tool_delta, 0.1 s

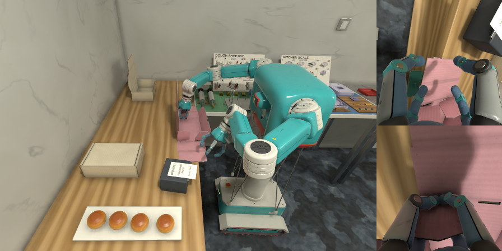R -20 677 1030, -19 98 -2, 72 12 -69, 0, tips 0 -7 120, 7 0 122, 0 7 123, -7 0 122. L 118 621 668, -48 87 -14, -35 -34 -87, 65, tips 0 39 123, 39 0 123, 0 -39 123, -39 0 123. Base. Camera 692, 2 59 81, 100 -3 0

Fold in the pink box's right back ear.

R504502513499502500499t500521484i468500471m500465468r533500469 L523507516496501492500t500500500i500500500m500500500r500500500 B500500500
